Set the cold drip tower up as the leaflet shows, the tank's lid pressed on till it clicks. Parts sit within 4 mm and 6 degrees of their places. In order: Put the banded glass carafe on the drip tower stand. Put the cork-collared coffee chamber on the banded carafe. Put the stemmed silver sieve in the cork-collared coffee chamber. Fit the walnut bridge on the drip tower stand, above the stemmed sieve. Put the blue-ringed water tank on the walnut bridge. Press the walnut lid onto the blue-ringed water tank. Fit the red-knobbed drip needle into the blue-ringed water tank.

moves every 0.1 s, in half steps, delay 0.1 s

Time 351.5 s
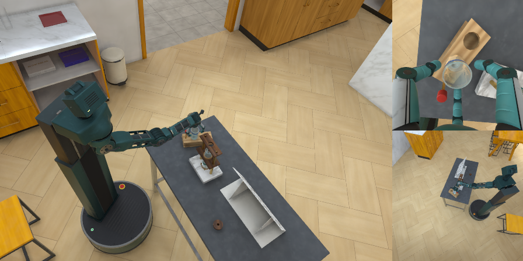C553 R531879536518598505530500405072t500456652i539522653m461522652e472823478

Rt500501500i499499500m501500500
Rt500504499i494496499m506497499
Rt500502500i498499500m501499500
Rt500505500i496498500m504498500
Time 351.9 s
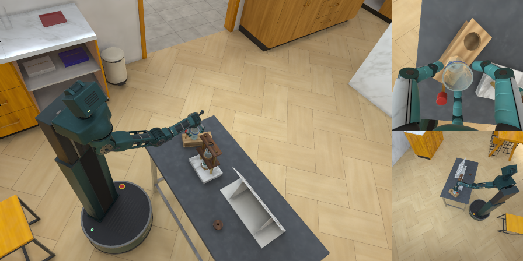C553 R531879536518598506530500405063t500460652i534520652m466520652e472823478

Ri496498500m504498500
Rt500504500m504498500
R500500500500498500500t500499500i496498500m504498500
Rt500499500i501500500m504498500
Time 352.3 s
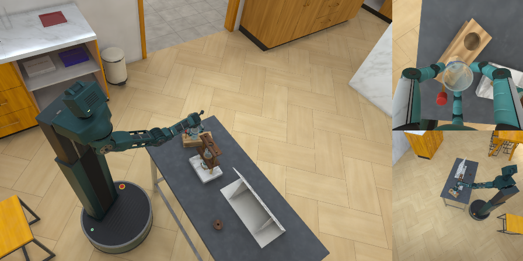C553 R531879536518598506531500405056t500463652i532518652m469518652e472823478

Rm501500500
Rt500507499i492495498m507496498
Rt500514497i483490495m515492495
Rt500518494i478487491m521488491
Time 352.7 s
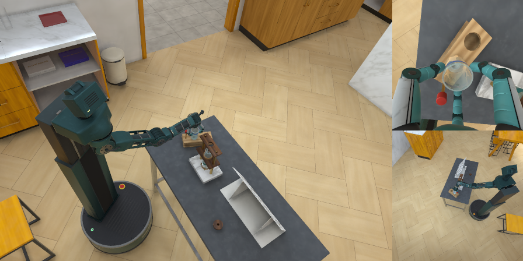C553 R531879536518598506531500405052t500465652i530517652m471517652e472823478

hold
Rm519489492
Rt500516495
R501498503
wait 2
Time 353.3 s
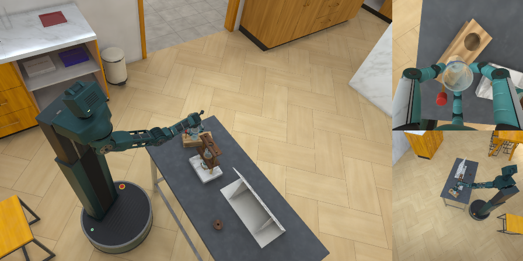C553 R531879536518598506531500405052t500465652i530517652m471517652e472822479

hold
R499478497501502498500
R499458496
R501446498
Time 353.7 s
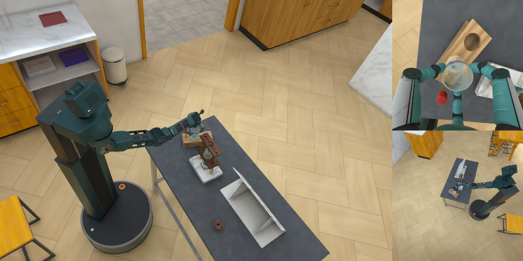C553 R531875536519598506530500405052t500465652i530517652m471516652e472823478

R501450498
R500468500
R500488500
hold
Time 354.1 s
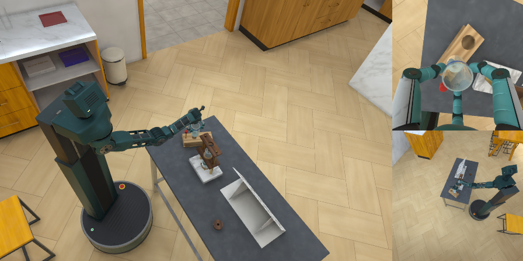C553 R531868536519598506530500405052t500465652i530517652m471516652e472822479

hold
R503480490500504500500
R507458483500510500500
R512438476500514500500
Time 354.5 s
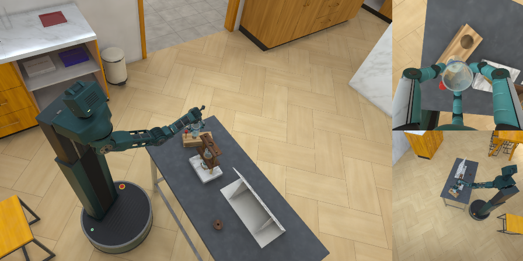C553 R532864534519598505527500404052t500465652i530517652m471516652e473822478

R513424471502518501500
R514414467502520501500
R515410465499522502500
R514406462499524502500
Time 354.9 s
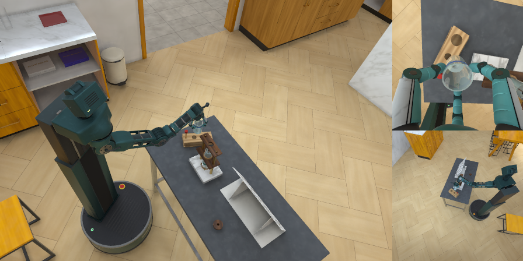C553 R535846528519598503512501401052t500465652i530517652m471516652e476818477

R514406462500524500500
R512406462500522500500
R510406461499524502500
R511410457499526502500
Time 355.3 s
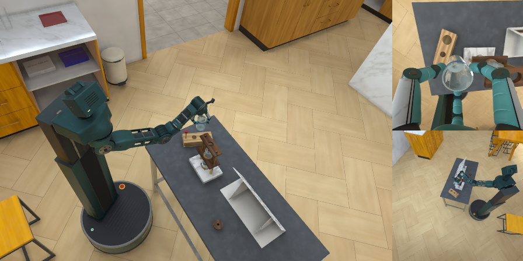C553 R538826519518598500494501400052t500465652i530517652m471516652e481810476

R513412452500526500500
R515420444500526500500
R520428435500528500500
R525440426500528500500
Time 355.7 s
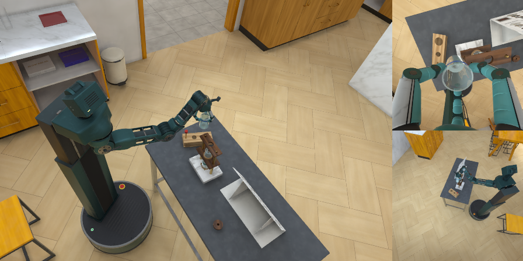C553 R542806505518598496471502404052t500465652i530517652m471516652e486800472

R530456417497528501500
R533482414497526501500
R533504414500524500500
R529520427500520500500
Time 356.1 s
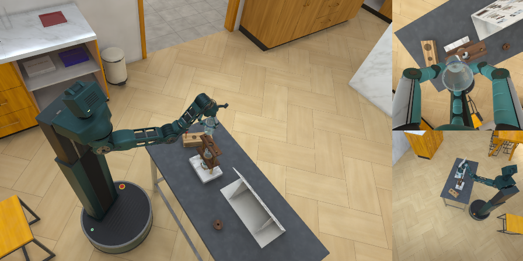C553 R548803488516598493455501411052t500465652i530517652m471516652e491797463

R520528448500514500500
R511532472
R502530492498502499500
R500518500
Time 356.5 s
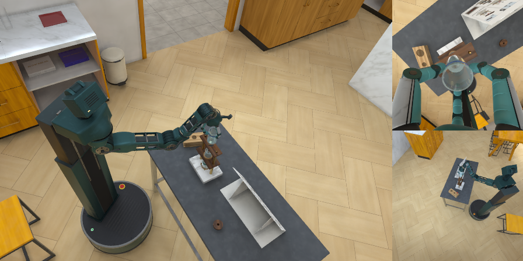C553 R551810481515598492449501414052t500465652i530517652m472516652e491802458

hold
hold
hold
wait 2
R497504501
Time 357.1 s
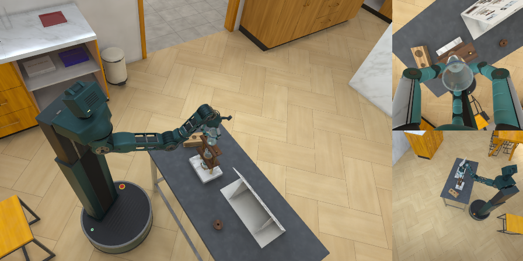C553 R551811481516598492449501414052t500465652i530517652m472516652e491803459

R497508501502500501500
R497510501
R500510500
R500512500
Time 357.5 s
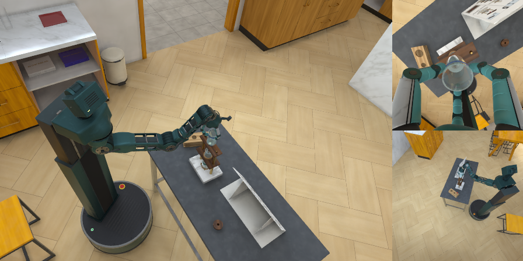C553 R551813481515599492449501414052t500465652i530517652m472516652e490805458

R500512500
R500510500
R500510500
R498510499
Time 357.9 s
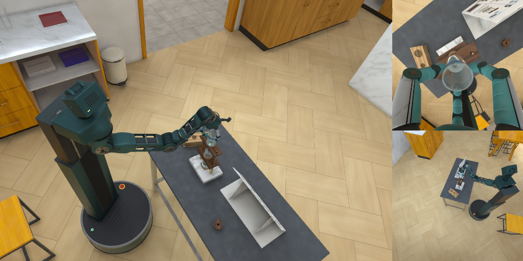C553 R551815481515599492449501414052t500465652i530517652m472516652e490807458

R498510499
R500510500
R500510500
R500510500
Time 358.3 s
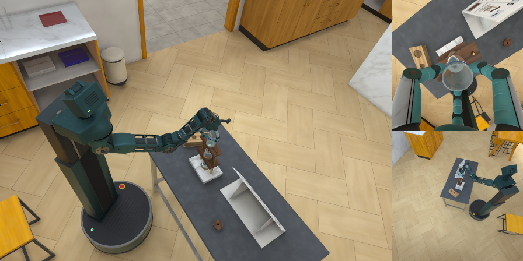C553 R551818481515599492449501414052t500465652i530517652m472516652e489809458

R498510499
R498506499
Ri480489492m518489493
R500504500
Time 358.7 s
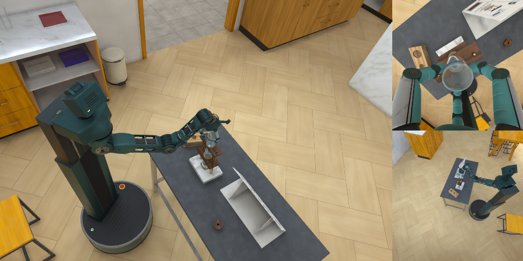C553 R551819481516598492449501414052t500465652i530517652m472516652e489810458

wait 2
R500502500
R500500500i480490493m517489494
R497500501t500508498i490495497m508495497
Rt500499500i500500501m501500500
R500500500i501500500m499500500
R500500500t500499500i501501500m499501500
Rt500498500i501501500m498501500
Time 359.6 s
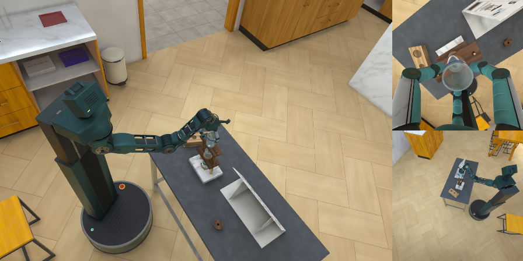C553 R551819482515599492449501414056t500462652i532519652m470517652e489809458

Rt500497500i502501500m497502500
Rt500493500i505503500m494504500
Rt500496500
Rm496503500
hold
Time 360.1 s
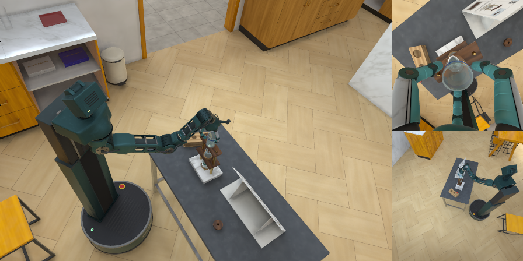C553 R551819482515599492449501414068t500457652i536521652m464521652e489809458

R500486500501500498500
R498464499502500494500t500499500m499501500
R485448495504500487500t500498500i502501500m498501500
R462442488507500477500t500499500i501500500m499501500
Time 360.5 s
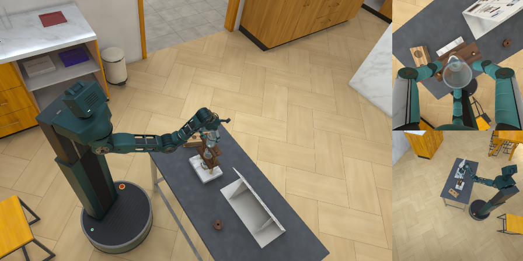C553 R550814482518598493450504414070t500457652i537521652m463521652e489808458

R441454480509500469500t500497500i503502500m497502500
R426474475511500466500t500499500i501501500m499501500
R427490477510500468500t500497500i503502500m497502500
R441494482508500475500
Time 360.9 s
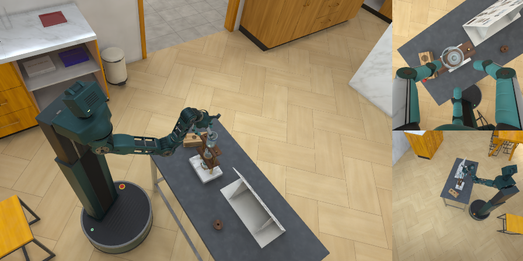C553 R538805477542591501453522415074t500455652i539523652m461523652e484821456

R464498489504500487500t500498500
hold
hold
hold
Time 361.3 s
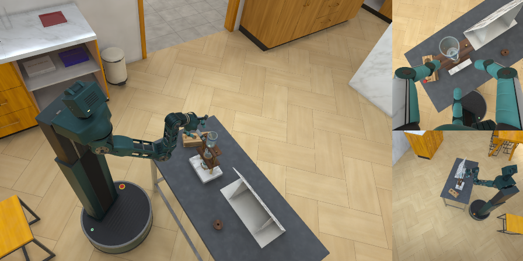C553 R532805476550587503455529415078t500453652i541524652m459524652e482824455

hold
B501500496
B504500487
R501500498 B509500474
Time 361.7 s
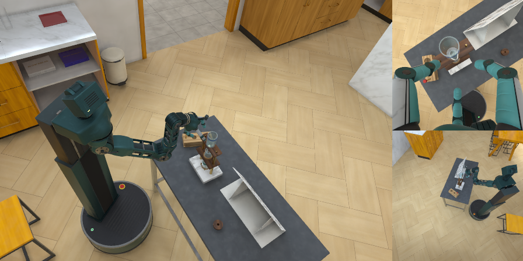C553 R532805474550587503454529416078t500453652i541524652m459524652e483824453

B514500461
R504502493 B517499449
B520499439
B522499433
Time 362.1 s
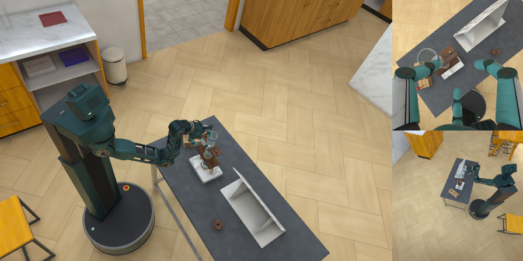C553 R541805453549587496444529423078t500453652i541524652m459524652e489824436

R499498497 B524498429
B525498425
B525498426
B524498430
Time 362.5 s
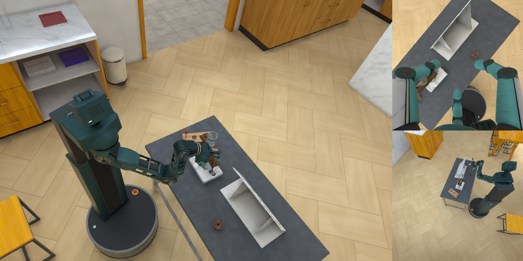C553 R548805414547587486428529437078t500453652i541524652m459524652e494824409

B523499433
B520499441
B517499449
R499500504 B514499459
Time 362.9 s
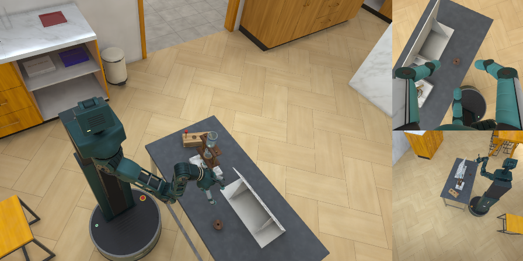C553 R547805380544587477417529452078t500453652i541524652m459524652e493824387

B510500471
B505500484
R500498506
hold
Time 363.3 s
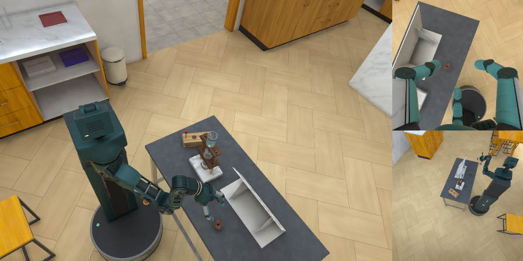C553 R545805367542587474414529458078t500453652i541524652m459524652e492824380

hold
hold
hold
hold
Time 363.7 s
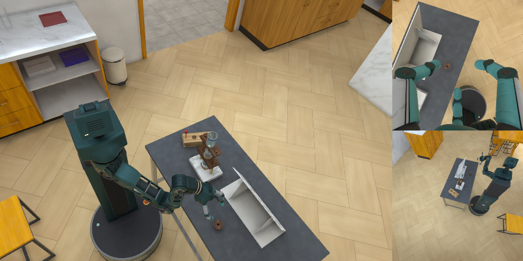C553 R545805368542587474414529458078t500453652i541524652m459524652e493824381

hold
hold
R508524502502500501500
R515552505506500502500
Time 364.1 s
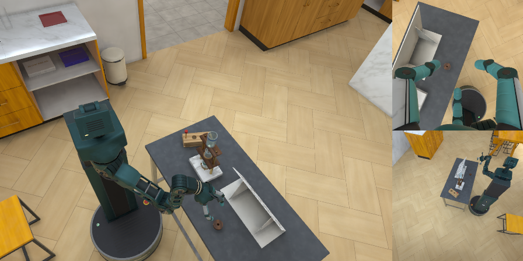C553 R545805368542587474414529458078t500453652i541524652m459524652e492826381

R522576509507502504500
R528590511509502505500
R529598513509502505500
R529600513508502507500
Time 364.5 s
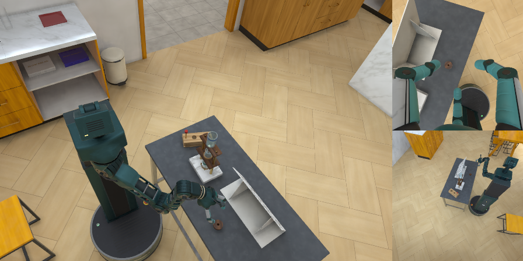C553 R550823370538590479412528461078t500453652i541524652m459524652e484837386

R531602514510502509500
R531602516509502511500
R531602516509502511500
R530600518509502511500
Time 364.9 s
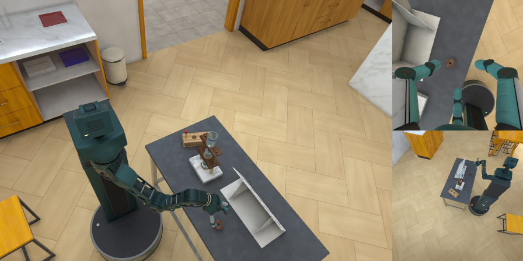C553 R557845374531594484410523464078t500453652i541524652m459524652e479843391

R528602519510502514500
R528600519510502514500
R525602520510502516500
R525600522511502520500
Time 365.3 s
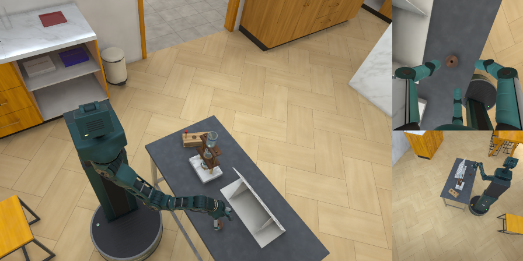C553 R563868378520598491407516467078t500453652i541524652m459524652e479844393

R523598522511502520500
R521590519509502518500
R516572515508502515500
R513550512505502512500
